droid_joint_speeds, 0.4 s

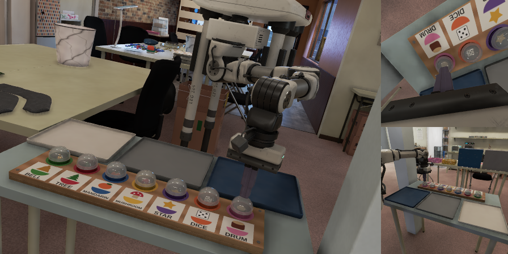R joints -67 97 92 75 -97 -90 -8, 772 302 75, 0 0 -100, 0 -100 0, 0. Torso joints 512. Base. Camera 1405 417 411, -87 -38 -32, -45 88 17

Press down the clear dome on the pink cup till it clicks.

[0.00, -0.02, 0.01, 0.00, 0.01, 0.01, 0.00, 0.99, 0.000, 0.000, 0.000, 0.000]
